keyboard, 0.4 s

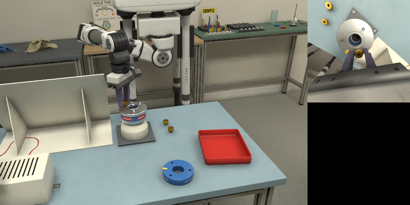R -130 450 916, 0 100 1, -48 1 -88, 31. Base. Camera 588, -2 45 89, 100 4 0

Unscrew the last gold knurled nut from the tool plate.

> q23 x22
